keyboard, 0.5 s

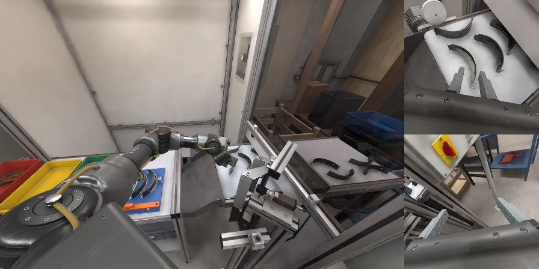R 461 624 -111, 48 50 72, 71 25 -65, 110. L 170 603 572, 38 74 55, 82 0 -57, 33. Base. Head 34 36. Camera 695, 0 58 81, 100 0 0

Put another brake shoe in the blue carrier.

L> d24 f56 w5
